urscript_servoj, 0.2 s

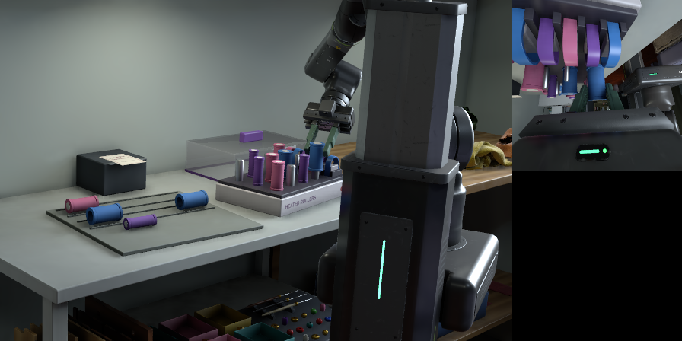R joints -37 57 65 28 101 31, 401 317 116, -76 -1 -65, 1 -100 0, 33. Torso joints 417. Base. Camera -1404 -274 514, 90 37 -23, 39 -92 6
servoj([-0.6516, 0.9863, 1.1265, 0.4858, 1.7607, 0.5450])
rq_move(178)
set_torso([0.417])
set_base([0.000, 0.000, 0.0000])

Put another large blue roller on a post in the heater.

servoj([-0.6527, 1.0139, 1.1285, 0.4832, 1.7357, 0.5329])
rq_move(255)
